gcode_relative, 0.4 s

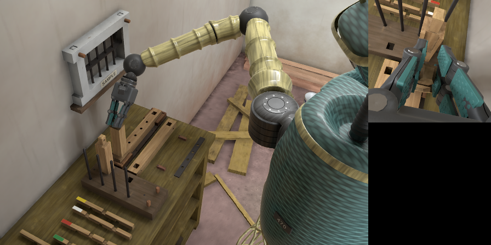R 365 -714 243, 59 38 -72, 53 -85 -1, 18. Base. Camera 692 265 1214, -40 -60 -69, -86 52 4

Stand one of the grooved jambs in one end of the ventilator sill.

G91 G1 X0.8 Y1.4 Z-5.5 A0.4 B-0.1 C0.0 S0.0
